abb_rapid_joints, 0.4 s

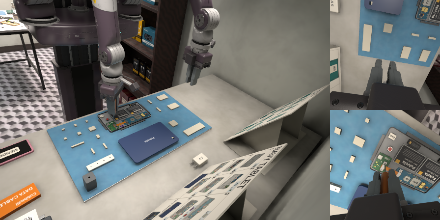R joints -20 37 37 97 3 9 158, 386 -67 93, 0 1 -100, -62 78 0, 16. L joints 0 29 34 74 -1 42 -90, 514 201 217, 0 0 -100, -100 1 0, 14. Torso joints 868. Base. Camera 932 -361 578, -55 58 -60, 64 75 14
T_ROB_R: MoveAbsJ [-19.6,36.9,36.7,97.0,3.5,8.8,157.8], vmax, fine, tool0;
T_ROB_R: g_MoveTo 16.1;
T_ROB_L: MoveAbsJ [0.3,29.1,34.2,74.1,-0.8,42.1,-90.3], vmax, fine, tool0;
T_ROB_L: g_MoveTo 14.2;
Set_torso [867.8];
Set_base [0.0,0.0,0.0];

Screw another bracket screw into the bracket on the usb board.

T_ROB_R: MoveAbsJ [-19.6,36.0,36.8,97.3,2.0,9.5,140.5], vmax, fine, tool0;
T_ROB_R: g_MoveTo 9.0;
T_ROB_L: MoveAbsJ [0.3,29.0,34.2,74.1,-0.8,42.1,-90.3], vmax, fine, tool0;
